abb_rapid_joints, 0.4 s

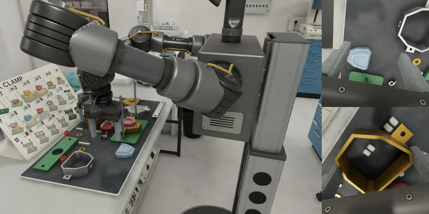R joints 99 -9 -128 49 -64 32 7, 640 -45 862, 0 0 -100, -56 -83 0, 103. L joints 121 35 -115 132 -69 15 97, 411 237 964, 0 0 -100, 100 6 0, 76. Torso joints 678. Base. Camera 46 827 1386, 26 -87 -43, -96 -28 0
T_ROB_R: MoveAbsJ [99.4,-9.4,-128.0,49.2,-64.3,32.2,6.9], vmax, fine, tool0;
T_ROB_R: g_MoveTo 103.2;
T_ROB_L: MoveAbsJ [121.3,35.5,-115.3,132.0,-68.7,14.7,96.9], vmax, fine, tool0;
T_ROB_L: g_MoveTo 76.3;
Set_torso [678.4];
Set_base [0.0,0.0,0.0];

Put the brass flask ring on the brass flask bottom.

T_ROB_R: MoveAbsJ [109.0,-8.3,-128.6,57.0,-63.7,38.1,-8.7], vmax, fine, tool0;
T_ROB_R: g_MoveTo 93.3;
T_ROB_L: MoveAbsJ [121.3,35.5,-115.3,132.1,-68.7,14.7,96.9], vmax, fine, tool0;
